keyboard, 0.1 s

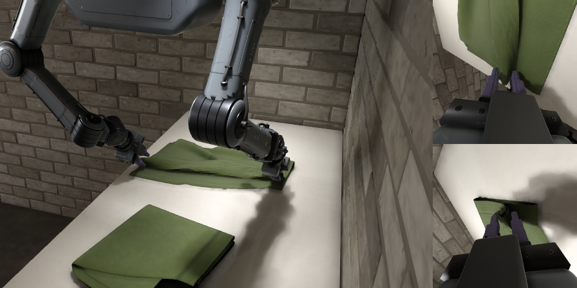R 213 619 1104, 27 74 61, -30 67 -68, 26. L -230 618 1175, 27 74 61, -29 67 -68, 26. Base. Camera 658, 1 43 90, 100 -3 0

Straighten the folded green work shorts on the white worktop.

R> a2 r4 s4 z4 L> a2 r4 s5 z4
